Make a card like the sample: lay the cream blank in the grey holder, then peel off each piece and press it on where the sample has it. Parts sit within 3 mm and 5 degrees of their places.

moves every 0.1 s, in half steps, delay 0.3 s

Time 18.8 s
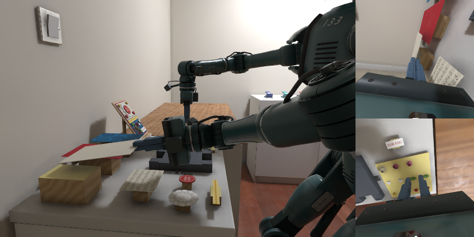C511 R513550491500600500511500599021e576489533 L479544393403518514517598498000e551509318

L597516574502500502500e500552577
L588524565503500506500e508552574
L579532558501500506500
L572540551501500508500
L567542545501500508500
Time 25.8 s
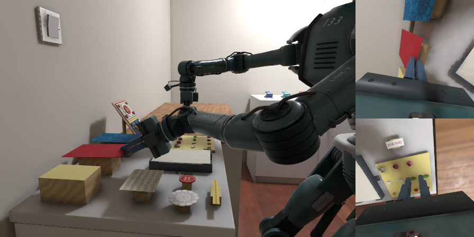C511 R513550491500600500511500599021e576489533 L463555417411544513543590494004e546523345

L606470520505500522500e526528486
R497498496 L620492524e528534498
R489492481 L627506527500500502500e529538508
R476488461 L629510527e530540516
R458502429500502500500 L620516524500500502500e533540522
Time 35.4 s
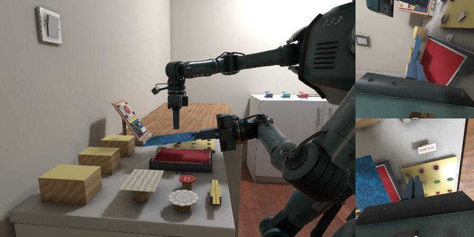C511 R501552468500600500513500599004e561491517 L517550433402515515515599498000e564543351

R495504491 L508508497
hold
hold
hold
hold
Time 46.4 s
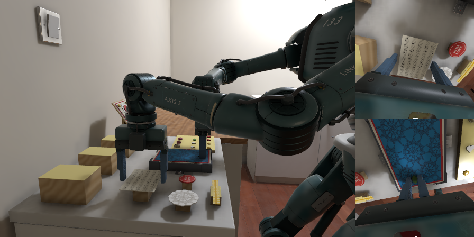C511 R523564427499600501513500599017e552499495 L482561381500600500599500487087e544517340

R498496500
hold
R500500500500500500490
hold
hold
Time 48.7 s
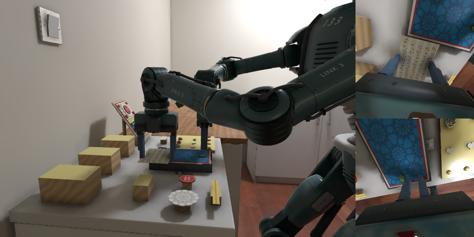C511 R526560439499600501513500599023e555496504 L490558409500600500599500487073e542518354

R530510605 L518510556
R522512576 L508508527
R512512547 L502504512
R505506522
R503502510 L500500500
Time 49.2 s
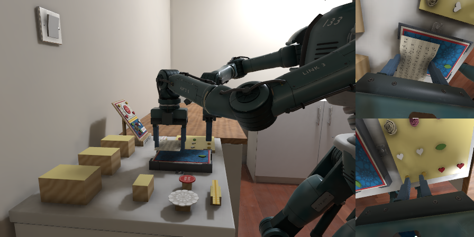C511 R534562468500600500513500599023e573495529 L497559433500600500599500486073e543516374

hold
hold
hold
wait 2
R498518500e498500498 L498516500
R498532500498500500500 L498528500
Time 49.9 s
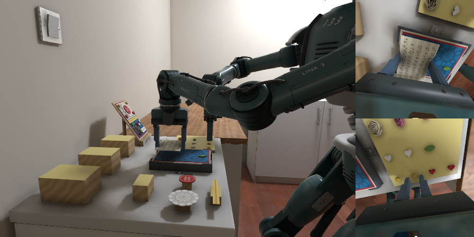C511 R535563473500600500513500599023e577494533 L497560434500600500599500486073e543516375

R500528500 L498524500
R500514500 L500510500
R500504500 L500504500
L500502500500500500510
hold
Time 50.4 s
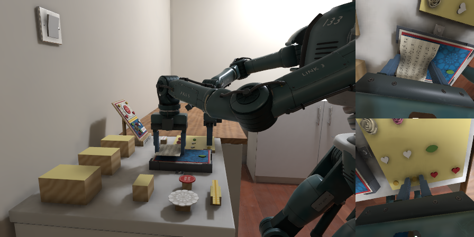C511 R535568473500600499513501599023e577495533 L496564434500600500599500486073e544517376

hold
hold
R500504500500500500486
L500496500
L500490500
hold
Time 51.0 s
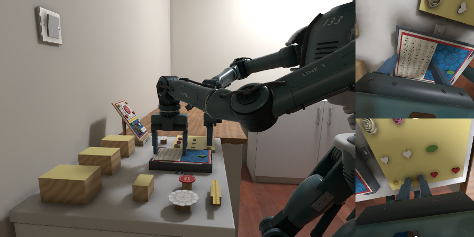C511 R535568473500600500513500599024e577496533 L497564433500600500599500486083e544517376

L498496500
hold
L500500500500500500460
L500500500500500500460
L500500500500500498460
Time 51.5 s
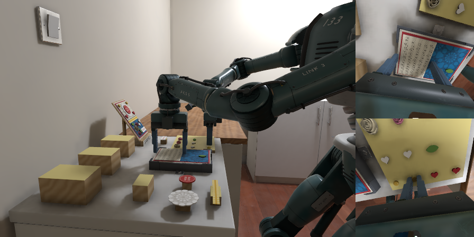C511 R535568473500600500513501599013e577496533 L496563433500600500599500486083e543517376

L500500500500500498460
L500500502500500500460
L500500500500500500462
L500502500
hold
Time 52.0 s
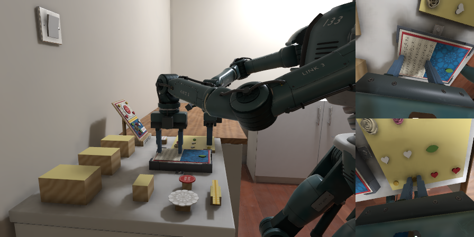C511 R535568473500600499513501599013e577496533 L497562433500600500599500486051e543517376

hold
hold
L500504500
L500512500
L500514500
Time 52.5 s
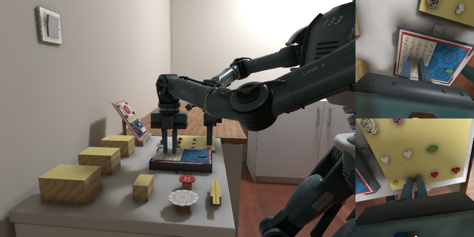C511 R535568473500600499513501599013e577496533 L497563433500600500599500486018e543517376

hold
L500502502
L501494504
L503490522
L507494554
L508504557
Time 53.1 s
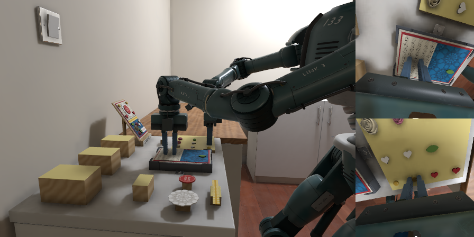C511 R535568473500600500513501599013e577496533 L497564433500600500599500486018e544517376

L504512532
L501512506
hold
L499502496
L499494492
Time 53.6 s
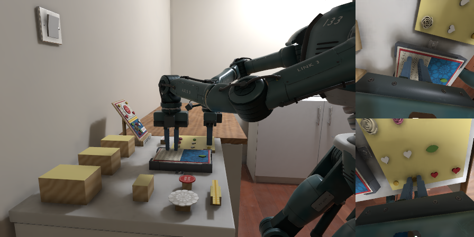C511 R535568473500600499513501599013e577496533 L498564443500600500599500486018e545514385

L496488472
L490488445
L487498423
L485506419
L490510441500500500500
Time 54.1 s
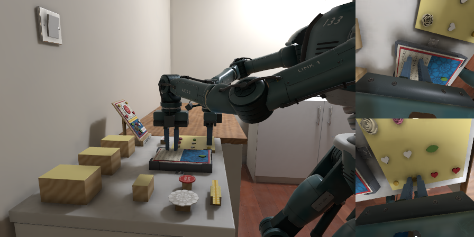C511 R535568473500600499513501599013e577496533 L498562440500600500599500486018e544515382

L494514473
L499512494
hold
L500506500
hold
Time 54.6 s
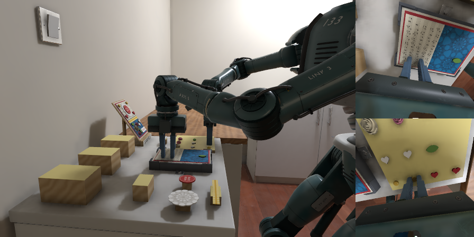C511 R535568473500600500513500599013e577496533 L495564424500600501599500486018e543520368

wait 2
R485486490 L500500500
R463470477 L502492498
R429466455 L514484482
R405474440 L529480462500500500505
R392478432 L548486435e509522416
R392480432 L563494413500498500500e510508380
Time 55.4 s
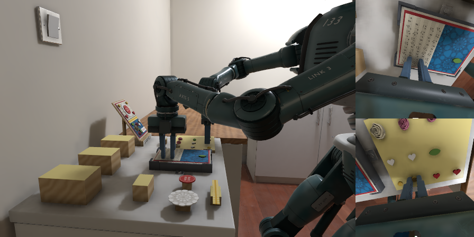C511 R531565470500600499513501599013e574495530 L495563424500600500599500486018e543520368

R394482432 L571498401e511484359
R401486437 L575498399500500500500e515466359
R425496454 L576502403e529472375
R454504472500500502500 L570504410
R476506487 L552506434
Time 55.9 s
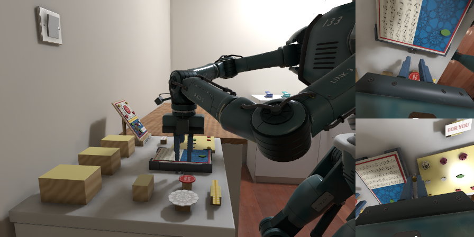C511 R504559453501600500513500599013e556494507 L509560406499600500599501487023e546521343

R489504495 L531508459
L515508480
L507504491
R500500500
hold
